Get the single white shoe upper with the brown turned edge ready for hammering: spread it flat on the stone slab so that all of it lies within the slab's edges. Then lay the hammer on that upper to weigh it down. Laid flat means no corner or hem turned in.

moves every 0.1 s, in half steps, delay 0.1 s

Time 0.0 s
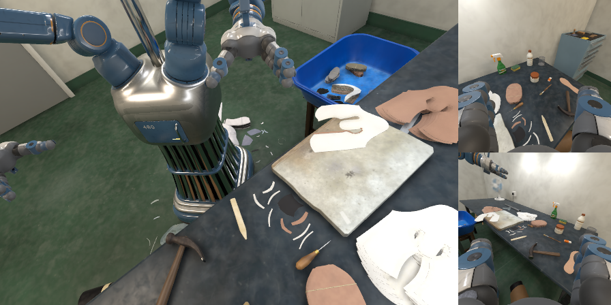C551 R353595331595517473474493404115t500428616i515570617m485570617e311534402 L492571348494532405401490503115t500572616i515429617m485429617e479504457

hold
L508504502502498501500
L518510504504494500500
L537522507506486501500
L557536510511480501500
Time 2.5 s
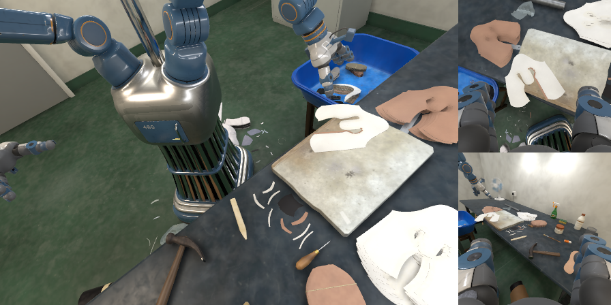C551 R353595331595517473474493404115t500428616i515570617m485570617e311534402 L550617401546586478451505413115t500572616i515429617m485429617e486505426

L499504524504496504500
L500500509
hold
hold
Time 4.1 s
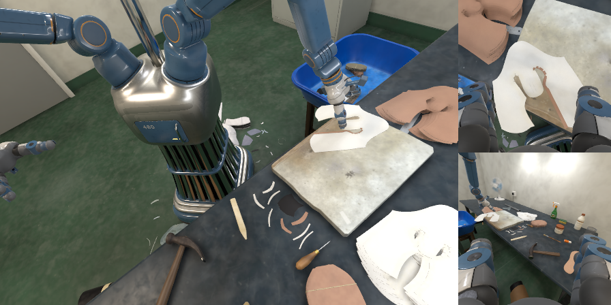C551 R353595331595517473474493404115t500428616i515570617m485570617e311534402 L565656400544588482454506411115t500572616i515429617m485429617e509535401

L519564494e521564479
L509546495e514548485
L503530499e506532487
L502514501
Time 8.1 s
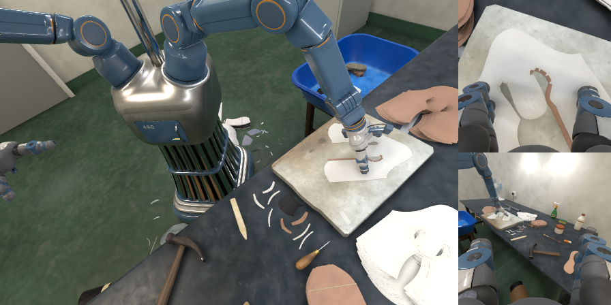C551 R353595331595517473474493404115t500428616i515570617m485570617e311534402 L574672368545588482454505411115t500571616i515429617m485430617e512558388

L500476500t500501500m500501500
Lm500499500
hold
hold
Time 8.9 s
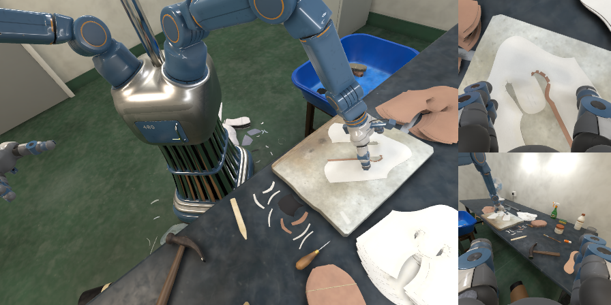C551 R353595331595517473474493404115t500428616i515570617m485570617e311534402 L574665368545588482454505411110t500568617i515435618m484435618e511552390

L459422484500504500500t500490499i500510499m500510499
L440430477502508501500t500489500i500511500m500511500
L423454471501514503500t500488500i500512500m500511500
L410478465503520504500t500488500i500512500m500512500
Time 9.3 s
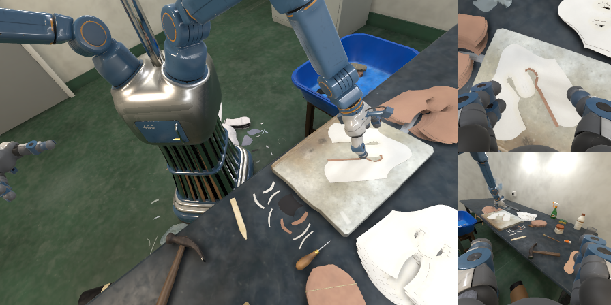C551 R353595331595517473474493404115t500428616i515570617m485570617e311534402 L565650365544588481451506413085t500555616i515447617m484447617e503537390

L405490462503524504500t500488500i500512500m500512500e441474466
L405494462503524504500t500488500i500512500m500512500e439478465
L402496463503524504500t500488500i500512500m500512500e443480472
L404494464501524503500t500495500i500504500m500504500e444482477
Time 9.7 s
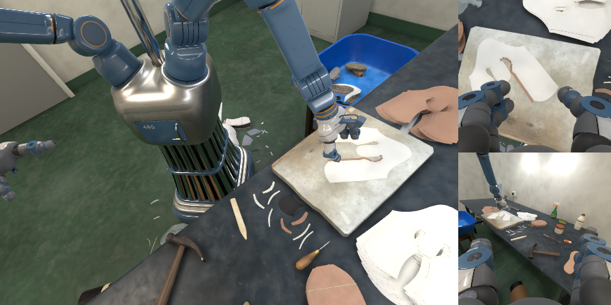C551 R353595331595517473474493404115t500428616i515570617m485570617e311534402 L545646357538589476437506422060t500542616i515459617m484460618e490530384

L404494464501524503500t500493498i500506499m500506499e444482482
L404494464503522504500t500498500i500502500m500503500
L404494464504522502500t500495500i500505500m500505500
L404494464503524504500t500495499i500504499m500504499
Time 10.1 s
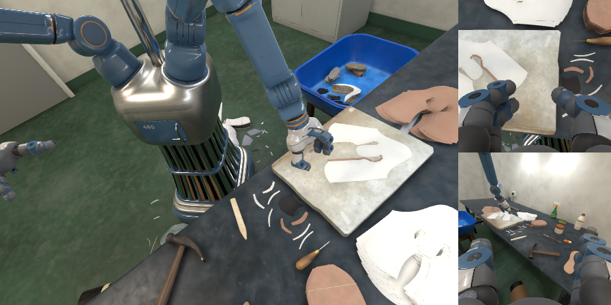C551 R353596331595517473474493404115t500428616i515570617m485570617e311534402 L524645349532590471424505435045t500534615i515466617m484467617e478526380

L403494461503524504500t500486495i500512496m500512496
L404494464501524503500t500499500i500501500m500502500
L404496464501524503500t500493498i500506499m500506499
L404496464503524504500t500505503i500497502m500497502
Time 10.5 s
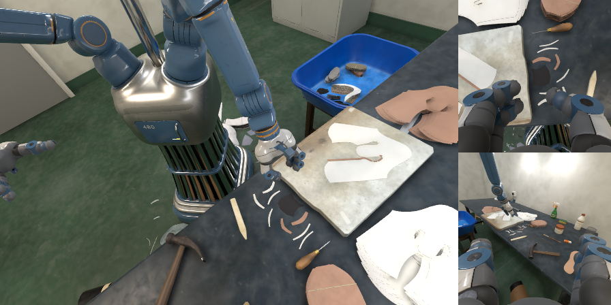C551 R353595331595517473474493404115t500428616i515570617m485570617e311534402 L506644341525591468415505447032t500527614i515472616m484473616e466523378

L405494462503524504500t500504502
L405492462501522503500
L402494463503522504500
L402494463503524504500
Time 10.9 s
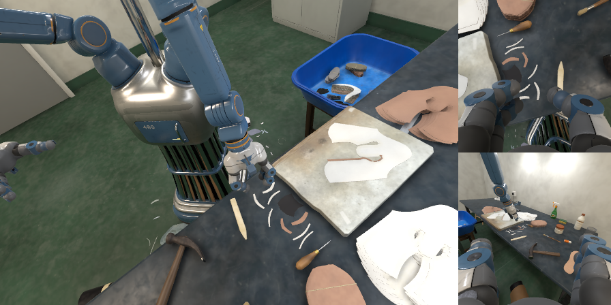C551 R353595331595517473474493404115t500428616i515570617m485570617e311534402 L482643332517592465406504465035t500529616i515471617m484472617e456522377

L404498464501524503500t500501500
L407502463503524504500
L409512464505526503500
L414522467508526502500
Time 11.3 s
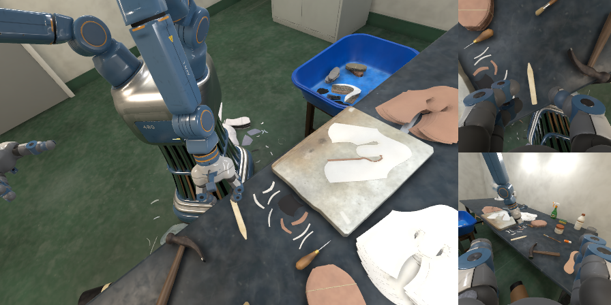C551 R353595331595517473474493404115t500428616i515570617m485570617e311534402 L461642324508593465401502483037t500531616i515471617m484471618e448522376

L421532470513528500500
L427538471518528500500e515544465
L431544473518528500500e519554461
L436548475519528498500
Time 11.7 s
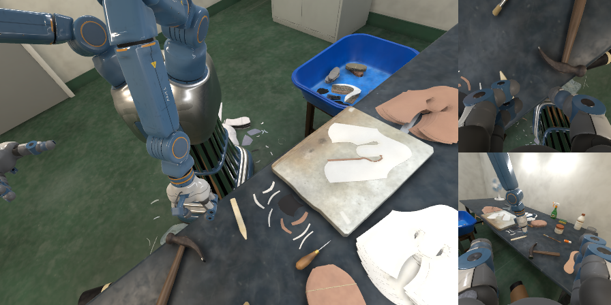C551 R353596331595517473474493404115t500428616i515570617m485570617e311534402 L443649317501596473400503504037t500531616i515471617m484471618e447529370

L440548477518528500500
L445544480516524499500
L461532485512516499500
L475520492506510501500
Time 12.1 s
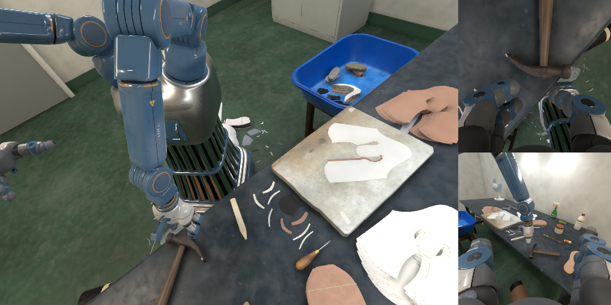C551 R353596331595517473474493404115t500428616i515570617m485570617e311534402 L430659312499599487403502524038t500531616i515471617m484471618e448543362

L488508496502506501500
hold
hold
hold
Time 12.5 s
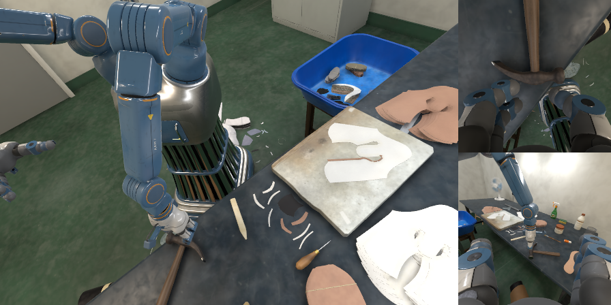C551 R353595331595517473474493404115t500428616i515570617m485570617e311534402 L426662310498599490404501529038t500531616i515471617m484471618e447547360

L497502492
L495508479500498500500
L488514461
L484522447500496500500
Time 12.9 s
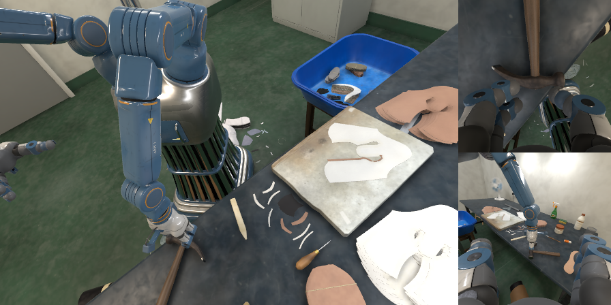C551 R353595331595517473474493404115t500428616i515570617m485570617e311534402 L426663308498599490404501529038t500531616i515471617m484471618e447549359

L486536455
L490546471
L494546486
L499544497
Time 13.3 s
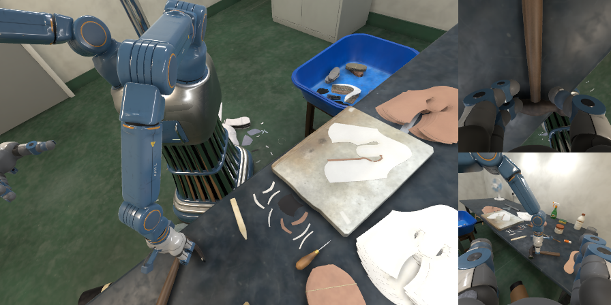C551 R353596331595517473474493404115t500428616i515570617m485570617e311534402 L423670299498599490404501527038t500531616i515471617m484471618e444562355

L502534501
L500522500m500499500
L500508500
hold
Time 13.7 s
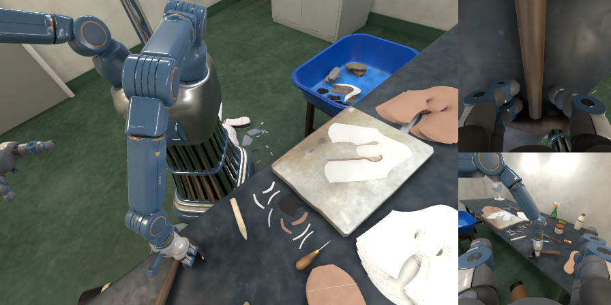C551 R353595331595517473474493404115t500428616i515570617m485570617e311534402 L422678298498599490404501527037t500531616i515471617m484471617e443568354

hold
Lt500497500i500503500m500502500
Lt500495500i500505500m500505500
hold
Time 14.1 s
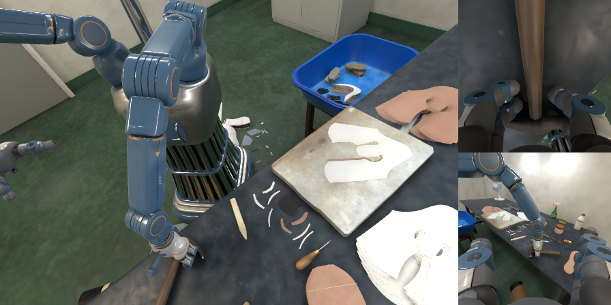C551 R353595331595517473474493404115t500428616i515570617m485570617e311534402 L422678298498599489404501527036t500530616i515471617m485471617e443568354

Lt500495500i500505500m500505500
Lt500495500i500505500m500505500
Lt500495500i500505500m500505500
Lt500495500i500505500m500505500
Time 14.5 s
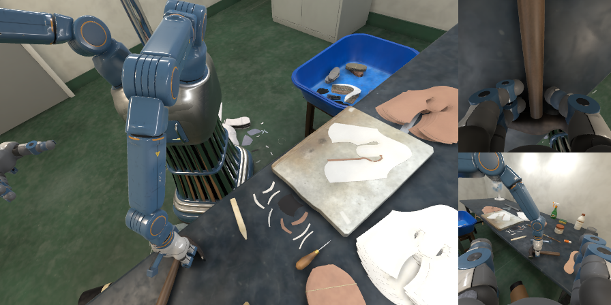C551 R353595331595517473474493404115t500428616i515570617m485570617e311534402 L423678298498599489404501527026t500525616i515477618m485476617e443568354

Lt500495500i500506500m500505500
Li500506500m500505500
Lt500500499i500506500m500505500
Lt500501500i500501500m500506500
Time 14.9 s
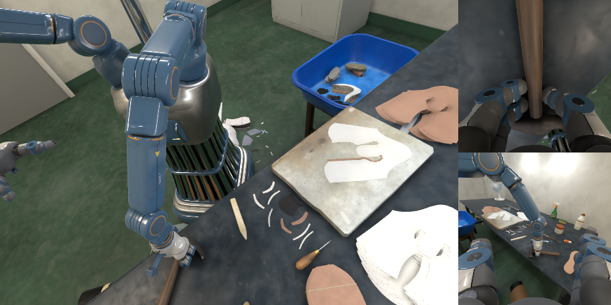C551 R353595331595517473474493404115t500428616i515570617m485570617e311534402 L422678298499599489404501527017t500521616i515481618m485481618e443568354

Li500500499m500506500
Lm500507502
Lt500499499i500502499m500507502
Lt500490495i500509496m500507495
Lt500481489i500516492m500512489
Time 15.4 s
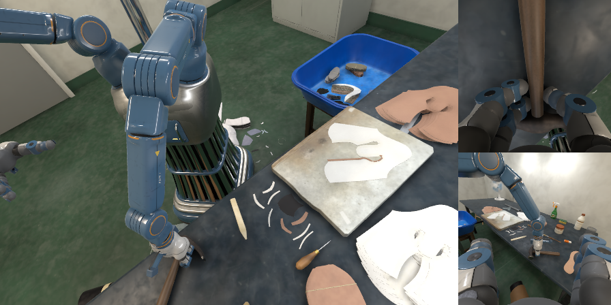C551 R353595332595517473474493404115t500428616i515570617m485570617e311534402 L423677298499599489404502527016t500523617i515482617m485486620e443568354

Lt500475483i500519488m500517484
L498496504t500478484i500517489
L498482504t500479486i500518489
L499472502m500519486
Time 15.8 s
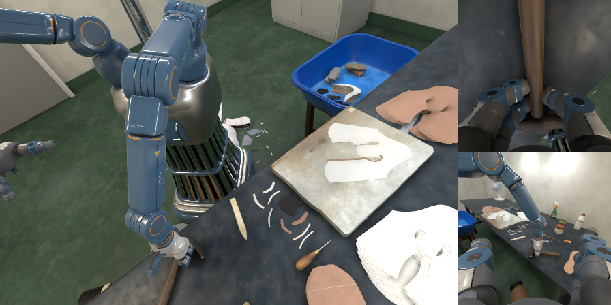C551 R353596331595517473474493404115t500428616i515570617m485570617e311534402 L423678299499599489404501527012t500520615i515485616m485486618e443568354

L500470500
L500478500
L500486500
hold
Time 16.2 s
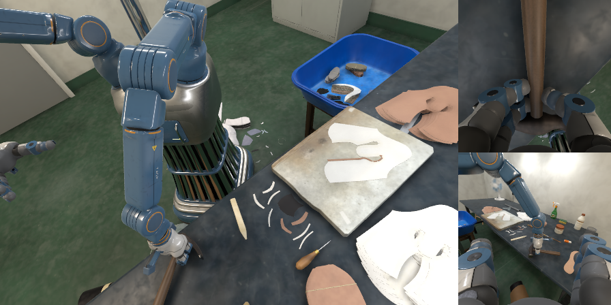C551 R353595331595517473474493404115t500428616i515570617m485570617e311534402 L422674299498599489404501527012t500520615i516486617m485486618e444564355

hold
hold
hold
L510492507e512494499
L522484513500498500500e523480503
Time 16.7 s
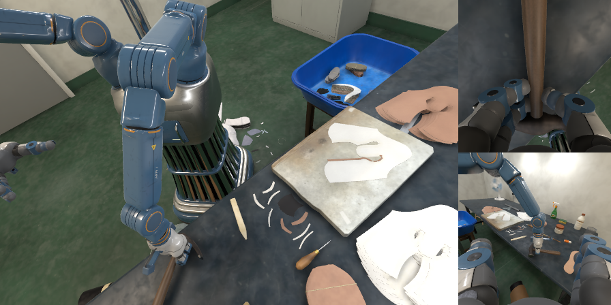C551 R353596331595517473474493404115t500428616i515570617m485570617e311534402 L422673299498599489404501527012t500520615i516486617m485486618e444564355

L543472526
L560462536500498500500
L576462544503496499500
L585468549503496499500
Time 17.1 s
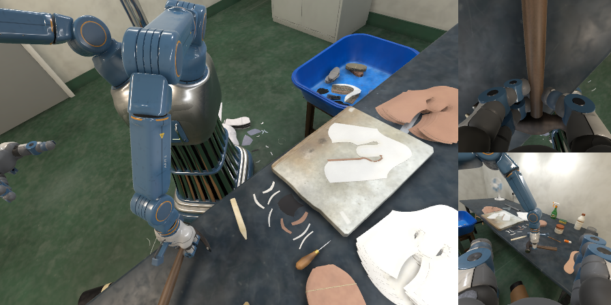C551 R353596331595517473474493404115t500428616i515570617m485570617e311534402 L431668303498599489403501526012t500520615i516486617m485486618e450555357

L591480551500496500500
L590490553500494500500
L590494553503494499500
L590496553503494499500
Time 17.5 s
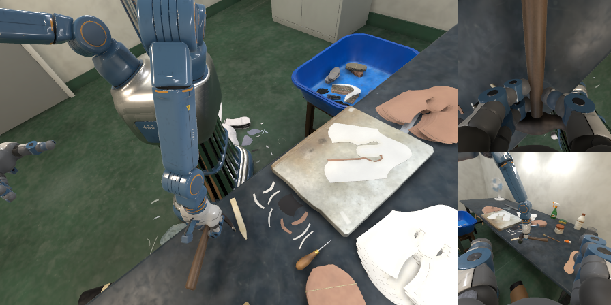C551 R353596331595517473474493404115t500428616i515570617m485570617e311534402 L450664314499599489402501522012t500520615i516486617m485486618e462545362

L592496552502494501500
L592496554500494500500
L590496553501494498500
L590496553503494499500
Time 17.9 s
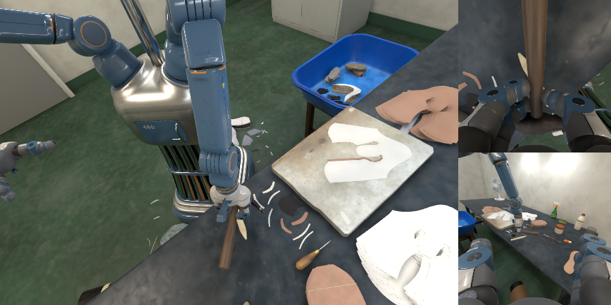C551 R353596331595517473474493404115t500428616i515570617m485570617e311534402 L470664326499599489402501518012t500520615i516486617m485486618e474541367

L591496551502494501500
L592498552500494500500i498517488m500520485e570498543
L590498553500494500500
L590496553501494498500
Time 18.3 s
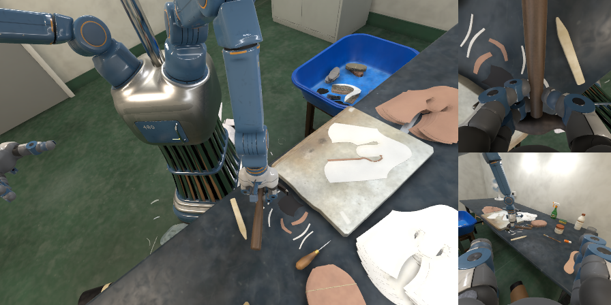C551 R353596331595517473474493404115t500428616i515570617m485570617e311534402 L490664337500599489401501513012t500520615i516486617m485486618e488540375

L590494553501494498500
L590496553502494501500
L592498554502494501500
L592496552500494500500
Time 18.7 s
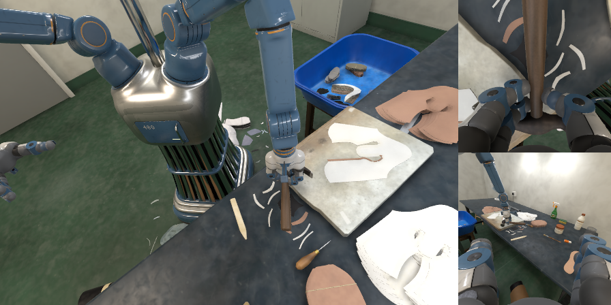C551 R353596331595517473474493404115t500428616i515570617m485570617e311534402 L510664348500599490400501509012t500520615i516486616m485486618e502540387

L590496553500494500500
L591496551500494500500
L590496553500494500500e547518563
L590496553501494498500e542520563
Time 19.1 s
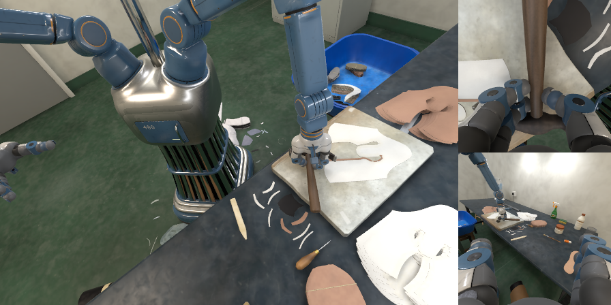C551 R353596331595517473474493404115t500428616i515570617m485570617e311534402 L530664360501599489400501504012t500520615i516486616m485486618e513542400

L590496553501494498500e536522558
L591498551500494500500e531526551
L591498551500494500500
L588496552500494500500
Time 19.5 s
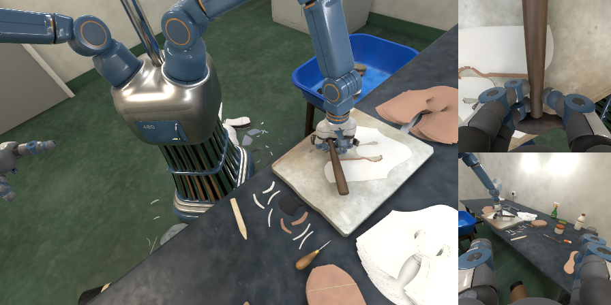C551 R353596331595517473474493404115t500428616i515570617m485570617e311534402 L550664371501599489400501500012t500520615i516486616m485486618e521547413

L583498550500494500500
L573502542501496498500
L548516528
L526528515
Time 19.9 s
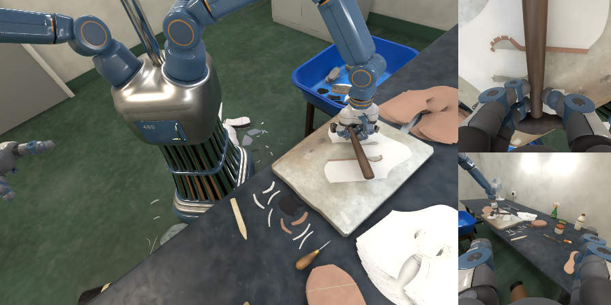C551 R353595331595517473474493404115t500428616i515570617m485570617e311534402 L568664382502599489400501496012t500520615i516486616m485486618e526554422

L511526505500498500500
L504516502
L499506502
hold
